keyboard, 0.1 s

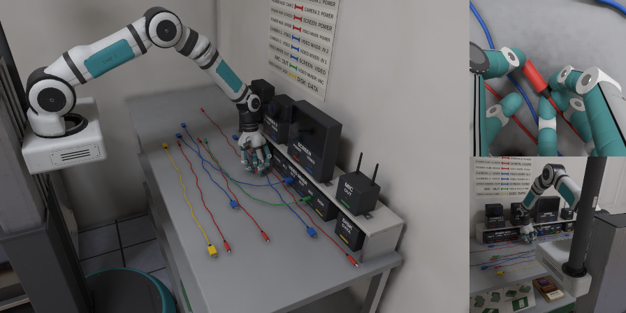R 76 736 1087, 11 96 -24, -39 27 88, 28, tips 0 -45 147, 15 -5 147, 7 8 148, -7 8 148, -34 -11 149. Base. Camera 755, 0 53 85, 100 0 0

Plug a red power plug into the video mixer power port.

> w2 k4 l2 x4
